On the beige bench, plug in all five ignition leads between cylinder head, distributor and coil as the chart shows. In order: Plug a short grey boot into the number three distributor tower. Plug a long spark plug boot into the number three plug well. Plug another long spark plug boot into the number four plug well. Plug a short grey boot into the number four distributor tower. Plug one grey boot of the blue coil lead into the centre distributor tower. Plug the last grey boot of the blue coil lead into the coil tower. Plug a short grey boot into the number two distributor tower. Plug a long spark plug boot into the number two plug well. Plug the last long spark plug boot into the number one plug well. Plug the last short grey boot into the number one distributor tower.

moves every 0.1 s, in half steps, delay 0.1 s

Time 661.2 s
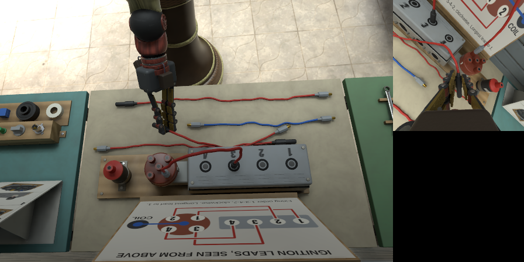C570 R466677320504575433428456446017e458549438

R547462495476518480500
R547462493475516477500
R548462491475516477500
R546466489475514477500
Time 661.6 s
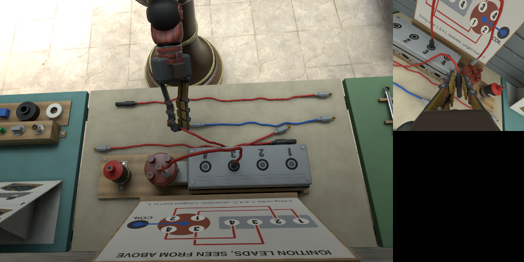C570 R477670319505561421415461464017e462550443

R546468482475514477500
R543476478473512475500
R538482470473512475500
R533494467473510475500
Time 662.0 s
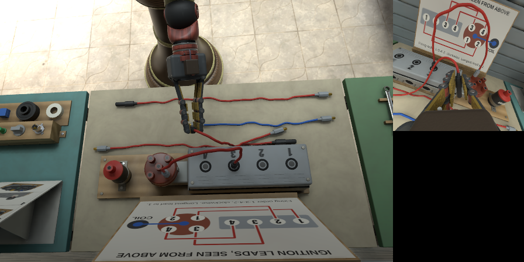C570 R487665313506544410406472480017e466556443

R526500463473510477500
R518510461475510477500
R512514462475512475500
R505516464475510477500
